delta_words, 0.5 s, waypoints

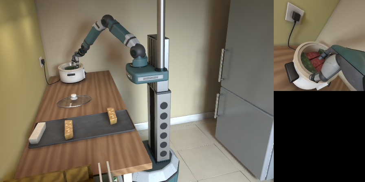R -598 542 1999, -23 97 -3, -68 -14 72, 40, tips 15 9 124, 15 85 125, 6 43 74. Base. Camera 711, -1 38 92, 100 4 0

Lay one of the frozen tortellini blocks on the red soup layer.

R right 71 down 16 near 129 tipaway 6 ccw 28 tipright 21 open 1t500500500i500500500m500500500
